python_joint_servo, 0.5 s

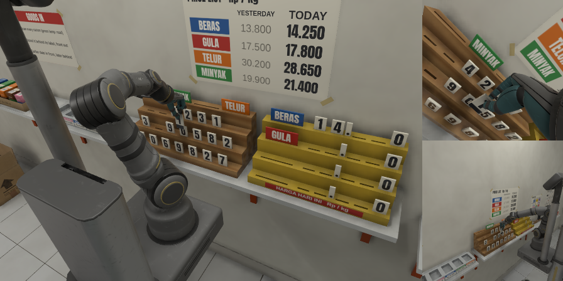R joints 23 -22 56 127 -11 33 47, 387 189 1039, 6 0 -100, 100 -7 6, 0, tips 13 32 105, 13 47 106, 5 37 60. Torso joints 542. Base. Camera -345 -439 1585, 68 46 -57, 51 -86 -9
arm.servo_j([0.407, -0.386, 0.973, 2.221, -0.197, 0.579, 0.828])
arm.gripper.move(0.000)
arm.move_thumb(0.013, 0.032, 0.105)
arm.move_index(0.013, 0.047, 0.106)
arm.move_middle(0.005, 0.037, 0.060)
torso.move(0.542)
base.move(0.000, 0.000, 0.000)

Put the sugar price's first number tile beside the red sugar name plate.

arm.servo_j([0.156, -0.460, 0.300, 2.358, -0.036, 0.531, 0.256])
arm.move_thumb(0.013, 0.035, 0.104)
arm.move_index(0.013, 0.044, 0.105)
